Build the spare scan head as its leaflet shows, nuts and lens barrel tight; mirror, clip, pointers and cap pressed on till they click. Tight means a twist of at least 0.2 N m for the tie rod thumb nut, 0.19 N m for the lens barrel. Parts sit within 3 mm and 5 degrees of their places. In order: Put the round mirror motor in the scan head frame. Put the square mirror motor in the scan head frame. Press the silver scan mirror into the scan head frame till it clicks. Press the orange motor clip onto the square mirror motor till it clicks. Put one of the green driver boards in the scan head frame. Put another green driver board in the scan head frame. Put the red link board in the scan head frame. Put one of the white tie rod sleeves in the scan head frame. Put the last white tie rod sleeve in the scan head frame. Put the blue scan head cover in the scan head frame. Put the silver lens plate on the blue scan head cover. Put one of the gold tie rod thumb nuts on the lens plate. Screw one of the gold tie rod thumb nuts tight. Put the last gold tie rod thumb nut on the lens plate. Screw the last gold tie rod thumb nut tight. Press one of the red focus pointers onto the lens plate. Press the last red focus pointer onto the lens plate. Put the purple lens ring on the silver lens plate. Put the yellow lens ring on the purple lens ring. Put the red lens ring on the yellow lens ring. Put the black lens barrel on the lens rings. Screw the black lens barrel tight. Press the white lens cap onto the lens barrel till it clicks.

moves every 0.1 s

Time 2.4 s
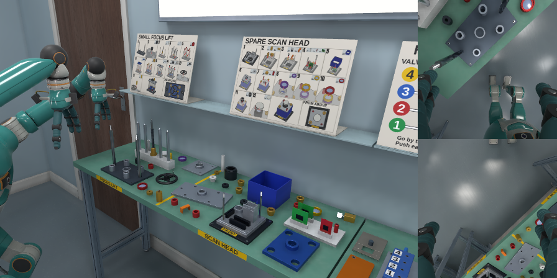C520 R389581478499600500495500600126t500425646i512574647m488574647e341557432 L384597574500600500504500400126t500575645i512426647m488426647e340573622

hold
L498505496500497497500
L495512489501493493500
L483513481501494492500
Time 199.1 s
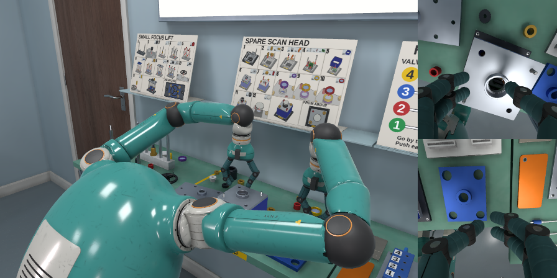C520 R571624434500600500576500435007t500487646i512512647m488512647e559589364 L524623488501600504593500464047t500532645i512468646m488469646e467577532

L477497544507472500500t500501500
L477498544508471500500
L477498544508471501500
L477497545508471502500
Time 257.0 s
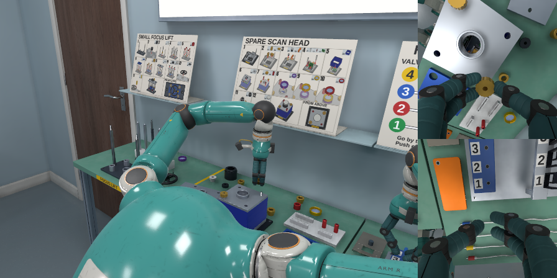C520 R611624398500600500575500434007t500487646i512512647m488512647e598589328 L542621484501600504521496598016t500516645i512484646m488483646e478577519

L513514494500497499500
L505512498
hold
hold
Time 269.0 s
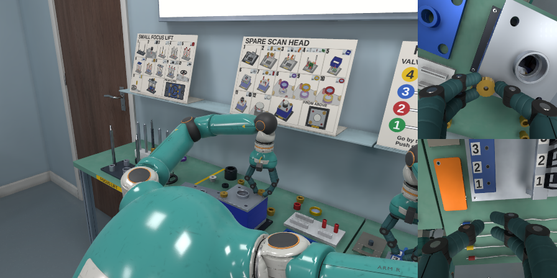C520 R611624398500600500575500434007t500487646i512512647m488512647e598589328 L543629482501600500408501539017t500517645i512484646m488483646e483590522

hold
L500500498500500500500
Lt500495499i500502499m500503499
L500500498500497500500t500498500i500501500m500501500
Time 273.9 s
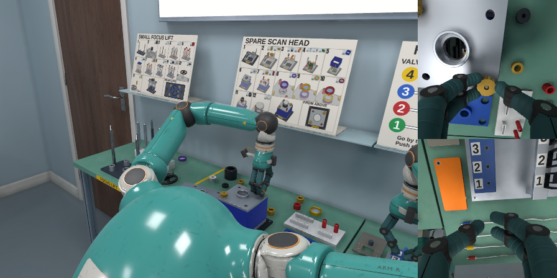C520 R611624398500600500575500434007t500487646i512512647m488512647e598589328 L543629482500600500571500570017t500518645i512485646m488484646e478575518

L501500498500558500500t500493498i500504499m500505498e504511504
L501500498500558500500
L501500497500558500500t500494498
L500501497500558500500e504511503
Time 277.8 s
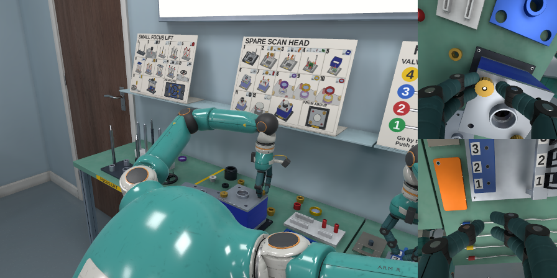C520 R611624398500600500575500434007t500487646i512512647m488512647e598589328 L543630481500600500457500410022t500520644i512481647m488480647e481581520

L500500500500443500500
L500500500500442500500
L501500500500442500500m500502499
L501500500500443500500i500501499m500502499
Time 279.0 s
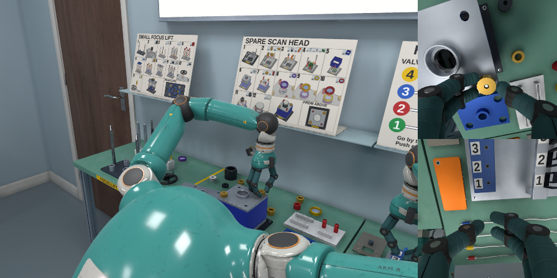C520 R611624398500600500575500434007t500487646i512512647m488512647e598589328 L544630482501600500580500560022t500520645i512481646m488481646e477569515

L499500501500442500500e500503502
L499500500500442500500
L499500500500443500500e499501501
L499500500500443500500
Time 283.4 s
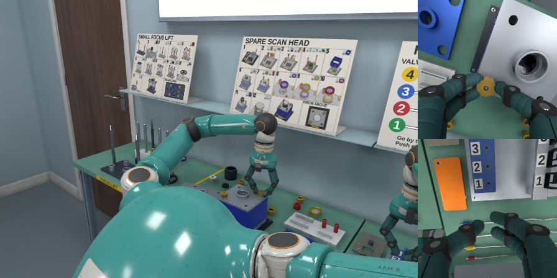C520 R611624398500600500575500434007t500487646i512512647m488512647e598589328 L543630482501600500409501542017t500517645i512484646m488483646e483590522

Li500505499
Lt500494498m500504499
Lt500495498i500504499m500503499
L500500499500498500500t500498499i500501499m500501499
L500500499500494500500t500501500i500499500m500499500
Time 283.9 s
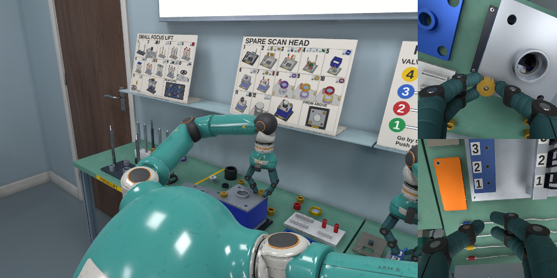C520 R611624398500600500575500434007t500487646i512512647m488512647e598589328 L543630482501600500409501542018t500518645i512484646m488483646e483590522

L500500499500479500500t500502500i500498500m500498500
L500500499500460500500t500502500i500498500m500498500e498491498
L500500499500449500500
L500500499500444500500e496489498
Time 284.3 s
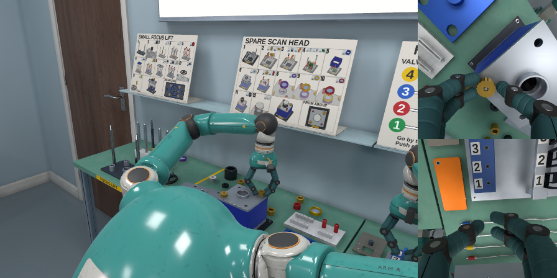C520 R611624398500600500575500434007t500487646i512512647m488512647e598589328 L543630482500600500401500483022t500520645i512482646m488480646e482587522

L500501500500442500500
L500500500500442500500e496488497
L500500499500443500500
L501499499500443500500e496486496
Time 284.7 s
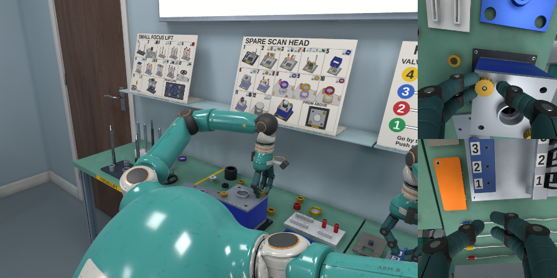C520 R611624398500600500575500434007t500487646i512512647m488512647e598589328 L543630481500600500439500421023t500521645i512482646m488480646e481583521

L501499500500442500500
L500500500500442500500
L500500500500442500500
L501500501500442500500e496487495
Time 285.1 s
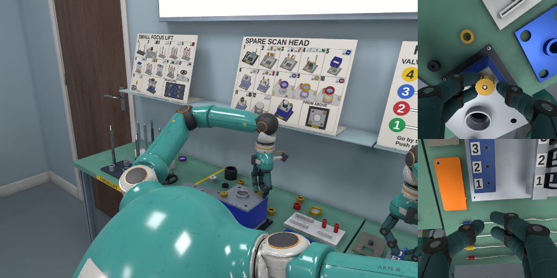C520 R611624398500600500575500434007t500487646i512512647m488512647e598589328 L543630481500600500530500405023t500521645i512481646m488480646e480578519

L501500500500443500500
L500499500500443500500
L500500501500442500500e497487494
L501500501500442500500i500502499
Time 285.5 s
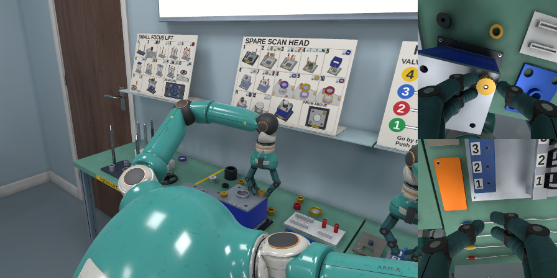C520 R611624398500600500575500434007t500487646i512512647m488512647e598589328 L544630482500600500592499460023t500521645i512481646m488480646e478572517

L500499501501443500500
L500500501500443500500i500501500e499495497
L500500501500443500500
L500500501500443500500e500501501
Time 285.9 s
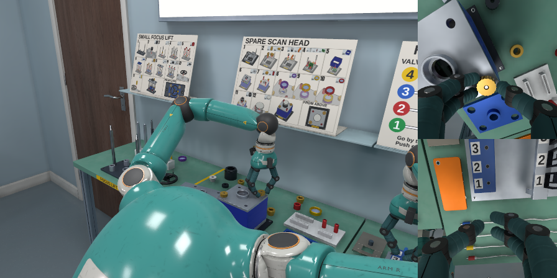C520 R611624398500600500575500434007t500487646i512512647m488512647e598589328 L544630482500600500595500533023t500521645i512482646m488480646e477569515

L500499500500442500500
L499501501500442501500e501501500
L499500501500443501500
L499500500500442500500e499501501
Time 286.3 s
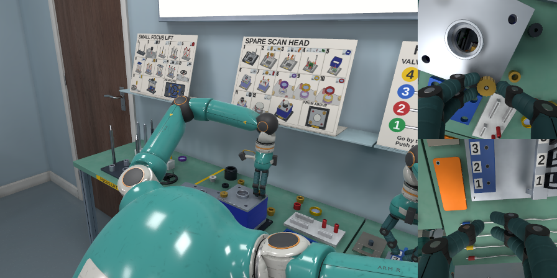C520 R611624398500600500575500434007t500487646i512512647m488512647e598589328 L543630482500600500528500596023t500521645i512482646m488480646e477569515

L499499500500442500500i500499500
L499501500500442500500
L500500500501443500500
L499500500500444500500
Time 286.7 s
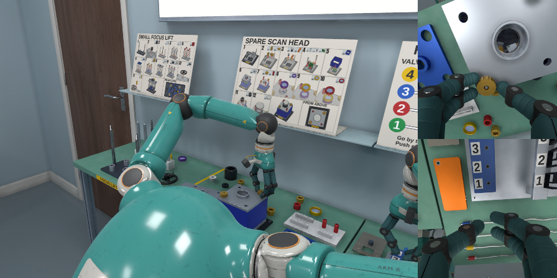C520 R611624398500600500575500434007t500487646i512512647m488512647e598589328 L543630482500600500446500584023t500521645i512481646m488480646e476566514

L499500500500461500500t500501500i500499500
L500500500500484500500
hold
hold
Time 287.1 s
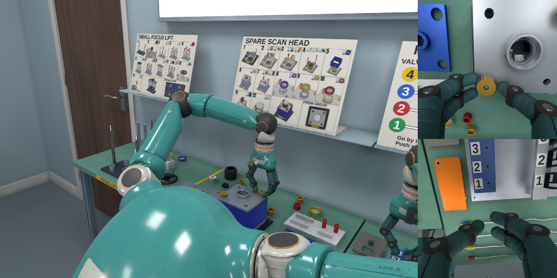C520 R611624398500600500575500434007t500487646i512512647m488512647e598589328 L543630482500600500427500568024t500522645i512480646m488480646e475564512

L500500500500502500500t500498500i500501500m500501500
L500500500500508500500t500495500i500504500m500504500
L500500500500525500500
L500500500500542500500t500501500m500504500
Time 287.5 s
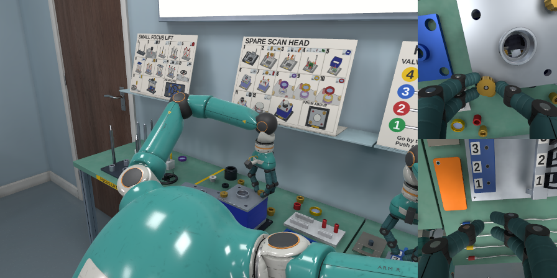C520 R611624398500600500575500434007t500487646i512512647m488512647e598589328 L543630482500600500447500585019t500519646i512483646m488483646e476565513

L500500500500552500500t500501500i500504501m500499501
L501500500500556500500t500494498i500502499m500503499
L501500500500558500500t500483494i500509497m500510497
L501500499500558500500t500475489i500515493m500517493e504511505
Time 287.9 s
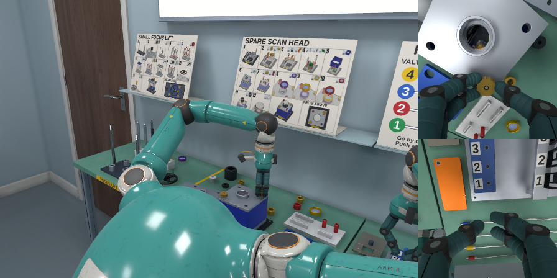C520 R611624398500600500575500434007t500487646i512512647m488512647e598589328 L543630482500600500526500596016t500517645i512485646m488484646e477572517

L501500498500558500500t500476489i500516493m500517493
L501500498500558500500
L501500498500558500500t500478490i500515494m500515494e504511504
L500500497500558500500t500479490i500514494
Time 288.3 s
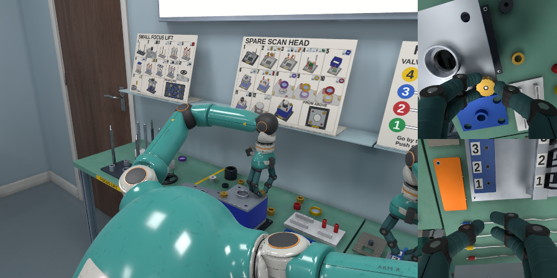C520 R611624398500600500575500434007t500487646i512512647m488512647e598589328 L544630482501600500590499544015t500516645i512485646m488484646e479576519

L500500497500557500500t500480491
L500500497499558501500i500514495
L500500497499558501500m500514495e505509502
L499500497500557500500
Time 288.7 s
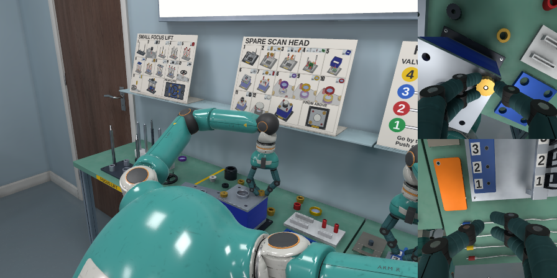C520 R611624398500600500575500434007t500487646i512512647m488512647e598589328 L544630482500600500592500461015t500516645i512485646m488484646e481581520

L499500497500557500500
L499500497499558500500t500481492
L498500497499558500500t500482492i500514494e503509502
L498500497500558500500
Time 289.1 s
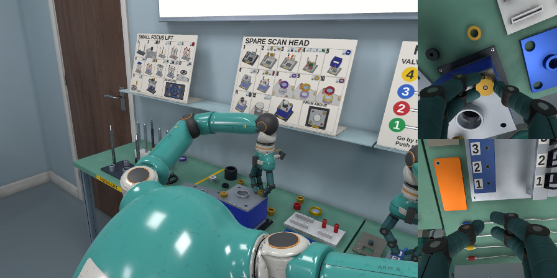C520 R611624398500600500575500434007t500487646i512512647m488512647e598589328 L543630482500600500532500405015t500516645i512484646m488484646e482586521

L498500498500558500500t500483493m500514495
L498500498499558500500e500503501
L498500498499558500500e499499500
L498500499500558500500
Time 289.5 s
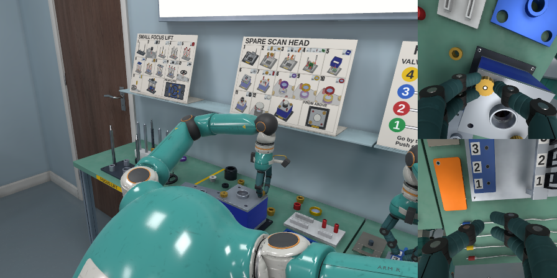C520 R611624398500600500575500434007t500487646i512512647m488512647e598589328 L543630482501600500459500409015t500516645i512484646m488483647e483588522

L499500499500558500500e500500500
L499500499500558500500t500485493i500513495m500514494e500497499
L499500499499558500500
L500500499499558501500e503507501
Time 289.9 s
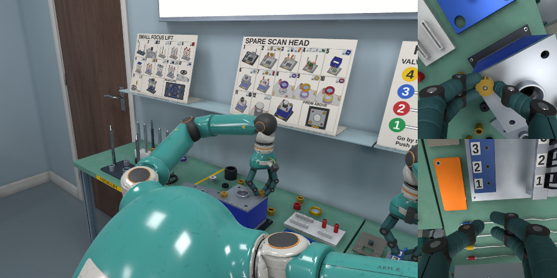C520 R611624398500600500575500434007t500487646i512512647m488512647e598589328 L543630482501600500404501471015t500516645i512484646m488483646e483590522

L500500499500558500500
L500500499500554500500t500483493i500514495
L500500499500534500500
L500500498500513500500
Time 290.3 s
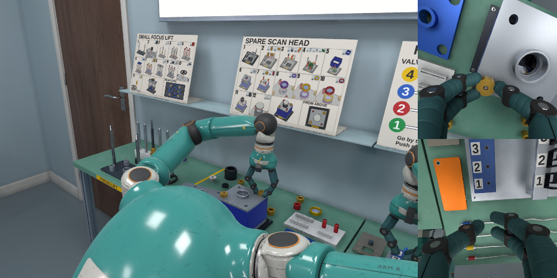C520 R611624398500600500575500434007t500487646i512512647m488512647e598589328 L543630483501600500409501541015t500516645i512484646m488484646e484593523

L500500498500503500500
hold
hold
L500500498500503500500
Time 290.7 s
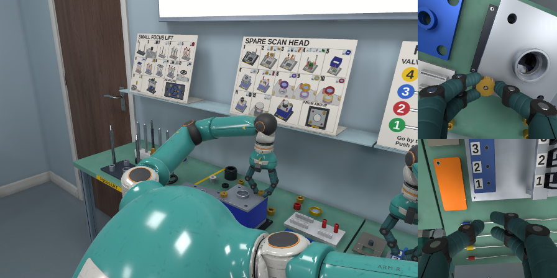C520 R611624398500600500575500434007t500487646i512512647m488512647e598589328 L543630483501600500409500542015t500517645i512484646m488484646e484593523

L500500498500507500500
L500500498499508500500
L500500497499507501500
L500500497500505501500
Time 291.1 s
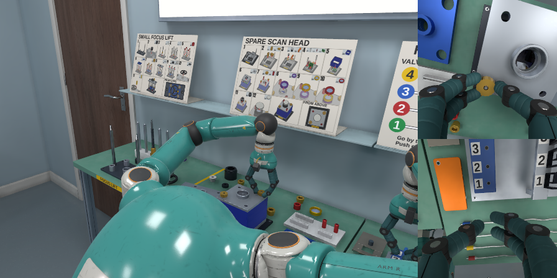C520 R611624398500600500575500434007t500487646i512512647m488512647e598589328 L543630483500600500414500551015t500517645i512484646m488485646e484594523

L500500497500503500500
hold
hold
L500500500500500500500
hold
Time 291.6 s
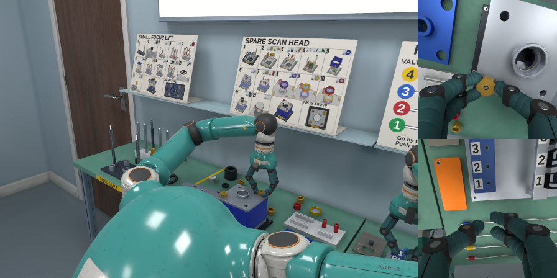C520 R611624398500600500575500434007t500487646i512512647m488512647e598589328 L543630483500600500414500551016t500517646i512484646m488485646e485594523

hold
hold
R498504514501494499500t500494500i500506500m500506500 L500500498t500489496i500509497m500508498
R496509530501487499500t500490500i500510500m500510500 Lt500498500i500502500m500501500
R495513545502480499500 L500499498500502500500t500501500i500499500m500499500
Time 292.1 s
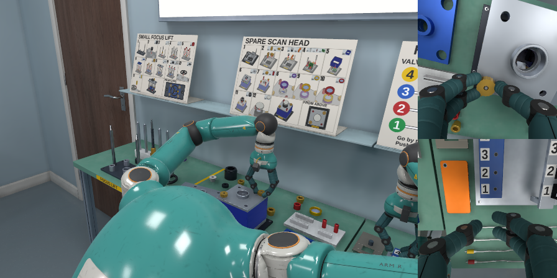C520 R610626404501600501581500442016t500483646i512516647m488516647e602589333 L543630482500600500414500551017t500518646i512484647m488484646e485594523

R494516553503475498500 L499497498t500502500i500497500m500498500
R493517559504473498500 L498488499500500500500t500503499i500496499m500497499
R493518561504472499500t500499500 L494478501499497500500t500504499i500495500m500496499e494483498
R493518561504472499500 L479479506498489501500e476478504
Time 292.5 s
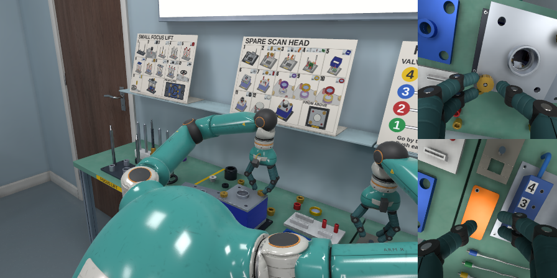C520 R608633429501600506597501477027t500477646i512521647m488521647e612592353 L542625482500600500414500550024t500521646i512480646m488480646e484590522

R493518560504472499500 L463487510498480501500m500498501e461483510
R493517560504473499500e509511551 L452493514497474501500m500499501e450492514
R493516557504474500500 L450496517497471501500e446498513
R495514547504478500500 L456504527497471501500e442504511
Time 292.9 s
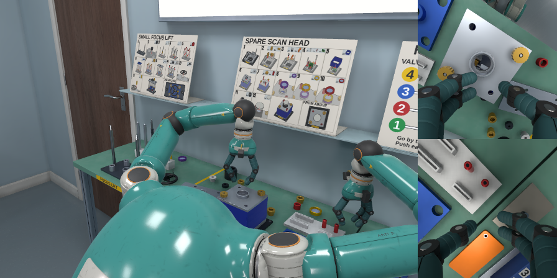C520 R605640454497599511598501517027t500477646i512522647m488522647e617598376 L523621488500600496402501517028t500523645i512478646m488478647e464586527

R497512535503484500500 L462512536498471501500e442507507
R498506519502491500500 L465516541499471501500
L464514540500471501500
L457507534501471501500
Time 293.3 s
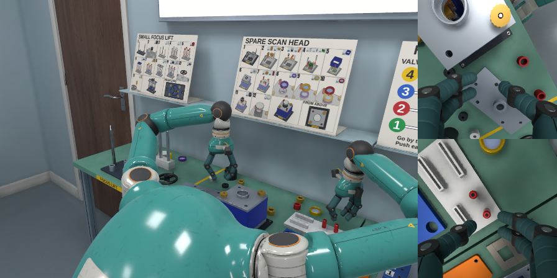C520 R604644464495599513594500533027t500477646i512522647m488522647e617600384 L507627504501600494403500474028t500523645i512478646m488478647e439589529

L450499526503471501500
R500500500 L448494522503472502500
L450493520502473502500
L458495516502477502500
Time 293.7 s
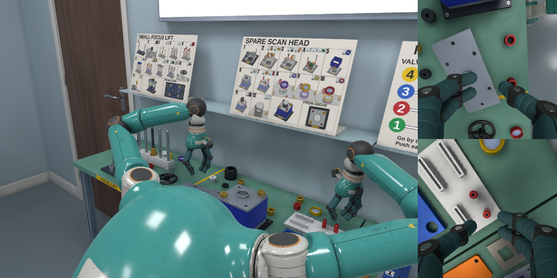C520 R604644464495599514594500533027t500477646i512522647m488522647e617600384 L486625515501600498423500436028t500523645i512478646m488478647e414589522

L468496512502483502500
L482497507501491502500
L494499502500497501500
hold
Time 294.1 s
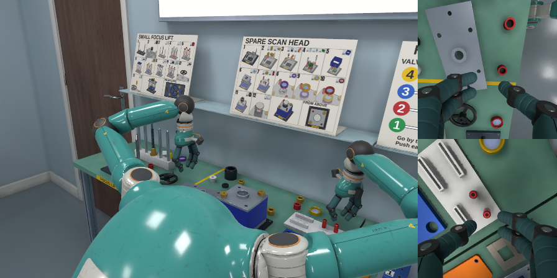C520 R604644464495599513595500533027t500477646i512522647m488522647e617600384 L477624518500600500434500425028t500523645i512478646m488478647e406589517

hold
R499509501
R498517502
R497519502
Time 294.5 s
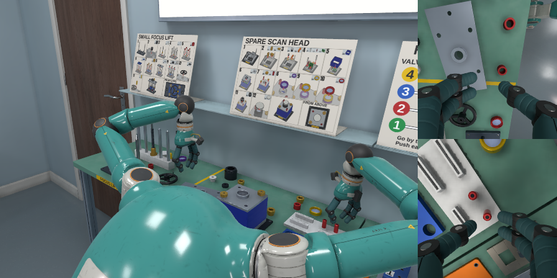C520 R604647465495599513595500533027t500477646i512522647m488522647e617602384 L477624518500600500434500425028t500523645i512478646m488478647e406589517

R498516502
R498513501
R498510501
R499506501
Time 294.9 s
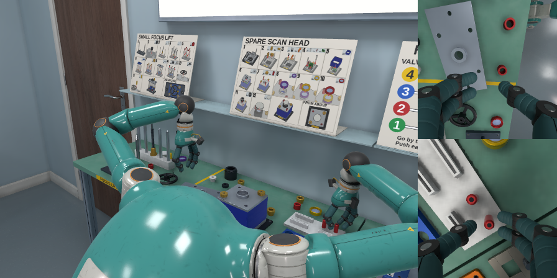C520 R603653465495599513595500533027t500477646i512522647m488522647e618604384 L477624518500600500434500425028t500523645i512478646m488478647e407589517

hold
hold
hold
Rt500505500i500494500m500494500
hold
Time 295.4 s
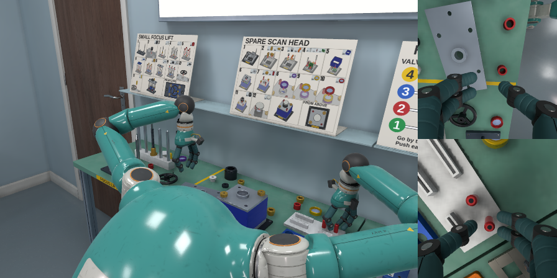C520 R603654465495599513595500533023t500479646i512519647m488519647e618604384 L477624518500600500434500425028t500523645i512478646m488478647e407589517

Rt500505500i500494500m500494500
Rt500505500i500494500m500494500
Rt500505500i500494500m500494500
Rt500505500i500494500m500494500
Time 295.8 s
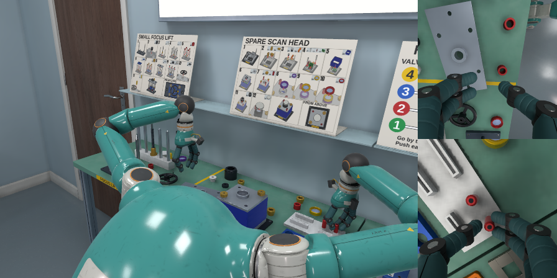C520 R603654465495599513595500533011t500485646i512513647m488513647e618604384 L477624518500600500434500425028t500523645i512478646m488478647e407589517

Rt500505500i500494500m500494500
Rt500505500i500494500m500494500
Rt500502499i500498499m500498499
Rt500505498i500496498m500496498
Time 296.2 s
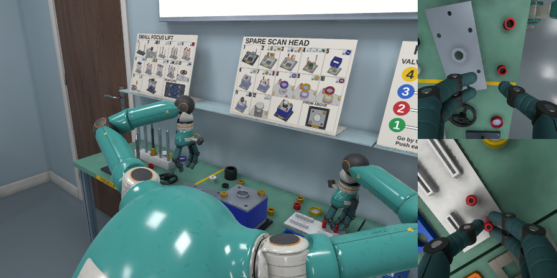C520 R603653465495599513595500533005t500487646i512509648m488509648e618604384 L477624518500600500434500425028t500523645i512478646m488478647e407589517

Rt500506497i500495497m500496497
Rt500507497i500494497m500495497
Rm500495498
hold
hold
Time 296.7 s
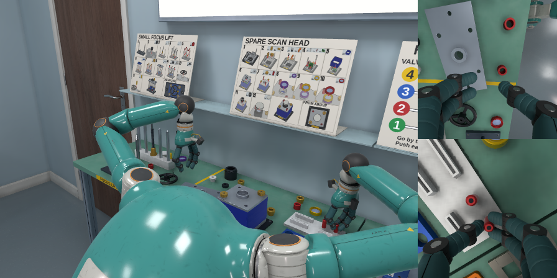C520 R603654465495599513595500533003t500488645i512509647m488508646e618604384 L477624518500600500434500425028t500523645i512478646m488478647e407589517

R499493500
R498486500499499500500
R491483500499496499500
R482484500498491499500
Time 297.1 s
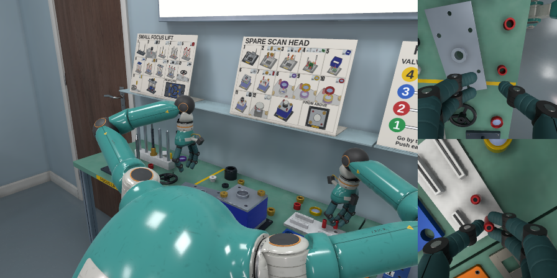C520 R601649465495599512594500535003t500488645i512509647m488508646e617603385 L477624518500600500434500425028t500523645i512478646m488478647e407589517

R469482500497485499500
R458479500496479498500
R450476499496475498500e492486526
R446476499497472499500
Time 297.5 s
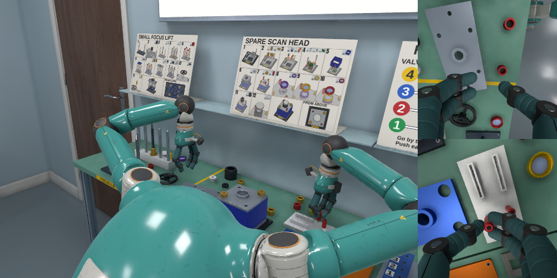C520 R585640465495600506580500560003t500488645i512509647m488508646e615598394 L477624518500600500434500425028t500523645i512478646m488478647e407589517

R445477498499471501500
R445478498501472503500
R445479498502472504500
R445480498502472504500
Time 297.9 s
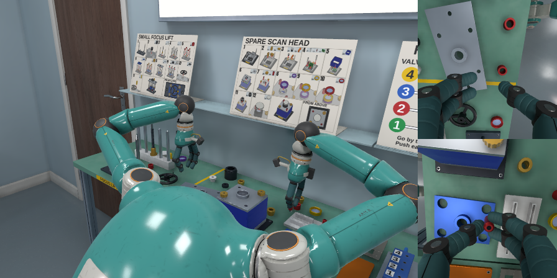C520 R561630464491599504547501588003t500488645i512509647m488508646e611595406 L477624518500600500434500425028t500523645i512478646m488478647e407590517

R444479499501472503500e481487532
R444479499500472502500
R449480500499474502500
R457486500499478501500
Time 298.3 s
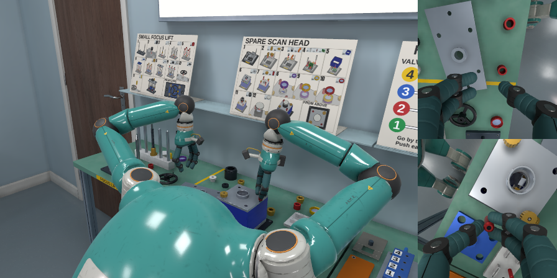C520 R538622464487599500508501600003t500488645i512509647m488508646e601589421 L477624518500600500434500425028t500523645i512478646m488478647e407589517

R471498500500485501500
R483510500500492501500
R494510500500497501500 L501500500
R498504500
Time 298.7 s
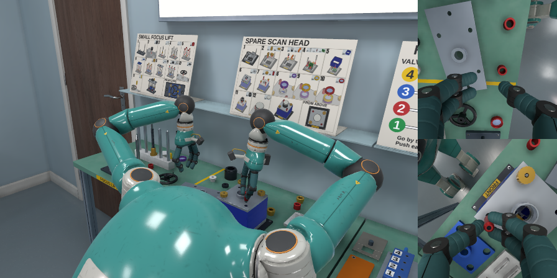C520 R529623464486599497493502600003t500488645i512509647m488508646e596590427 L477624518500600500434500425028t500523645i512478646m488478647e407589517

hold
hold
hold
R500502500
R500504499500500499500
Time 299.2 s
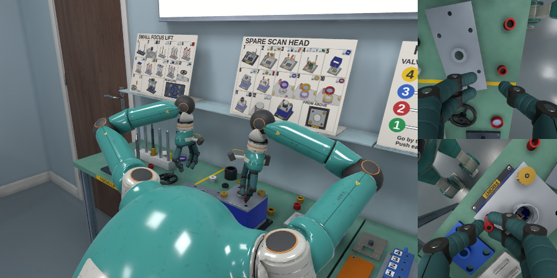C520 R529624464486599498493501600003t500488645i512509647m488508646e596590427 L477624518500600500434500425028t500523645i512478646m488478647e407589517

R500505499
R500505500501500499500
R500505500
R500505500
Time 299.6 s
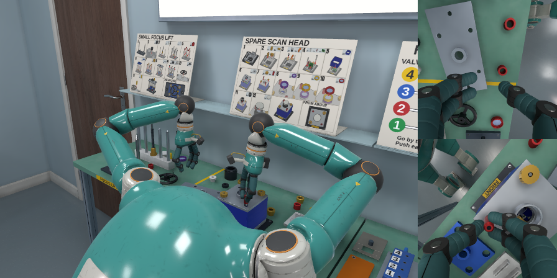C520 R529626464487599498493501600003t500488645i512509647m488508646e597591428 L477624518500600500434500425028t500523645i512478646m488478647e407589517

R500505500
R500505500
R500505500
R500505500
